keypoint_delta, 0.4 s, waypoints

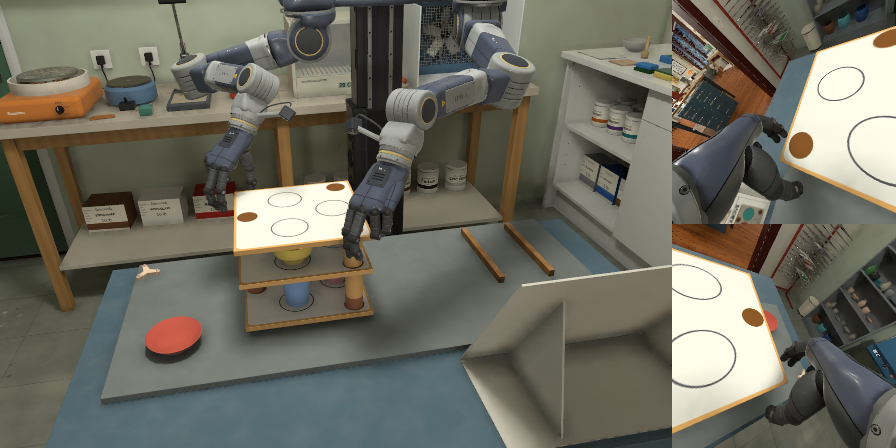R -224 465 972, 0 100 0, -59 0 -81, 71, tips 14 4 124, 24 90 125, 6 90 125, -10 41 66, -21 39 59. L 40 465 781, 0 100 0, 58 0 81, 71, tips 14 -4 124, 24 -90 126, 6 -89 126, -10 -40 66, -22 -39 60. Base. Camera 649, -2 48 88, 100 3 0

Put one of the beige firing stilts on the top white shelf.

R503478498502499505498499496t500500500i500500500m500500500r500500500l500500500 L504477500501501505498501497t500501500i500500500m500500500r500500499l500500500 B500500500
